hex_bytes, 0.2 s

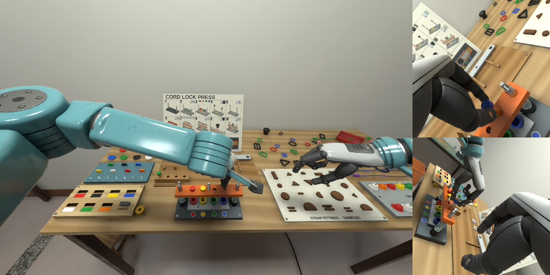R 270 295 242, -35 93 15, -85 -38 37, 26, tips 15 19 124, 15 75 125, 6 44 74. L 61 355 268, 2 100 0, -33 1 -94, 5, tips 15 -32 124, 16 -60 125, 7 -45 63. Base. Head 0 35. Camera 497, 0 58 81, 100 0 0

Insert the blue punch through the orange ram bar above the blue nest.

800800800800800800BBE8008008008008008008008008007FF802835800800800FFF800800800800800800800800800800800800800800
